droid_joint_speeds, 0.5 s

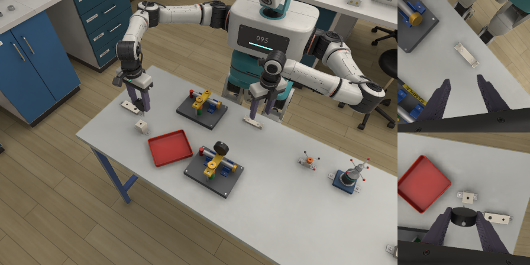R joints 106 45 -96 71 -82 99 -148, 549 -336 164, 1 -1 -100, -9 -100 1, 53. L joints 98 33 -81 120 -78 98 -42, 348 100 135, 0 0 -100, -76 65 0, 60. Torso joints 334. Base. Camera 1066 189 959, -51 -26 -82, -46 89 0

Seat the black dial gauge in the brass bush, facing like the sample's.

[0.17, 0.17, 0.16, 0.87, 0.24, 0.15, 0.76, 0.66, 0.00, 0.00, 0.00, 0.00, 0.00, 0.00, 0.00, 0.53, 0.000, 0.000, 0.000, 0.000]
